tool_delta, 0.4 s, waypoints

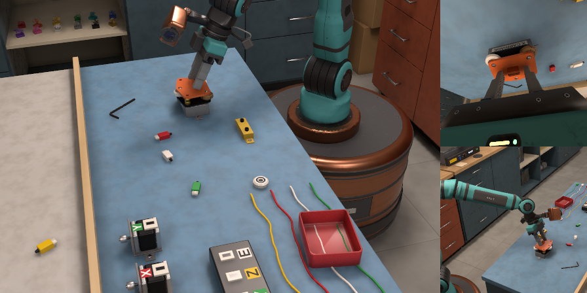R -76 623 1199, -41 91 -11, 26 0 -97, 42. Camera 698, -1 57 82, 100 2 0

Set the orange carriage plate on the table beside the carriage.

R501500501500500499460
